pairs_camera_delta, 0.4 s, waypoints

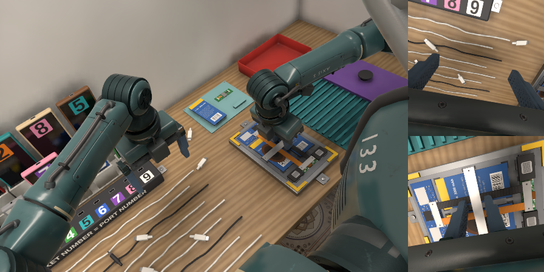R 190 10 772, 34 47 81, 63 52 -57, 27. L -87 67 657, 16 63 76, 76 -57 32, 110. Base. Camera 655, -16 -63 -76

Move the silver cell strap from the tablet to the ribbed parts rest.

R: position x=+0 y=+3 z=+4 rotation rx=-0.1 ry=+0.0 rz=+0.0 | L: position x=+0 y=+0 z=+0 | base forward=+0 left=+0 turn_left=+0.0
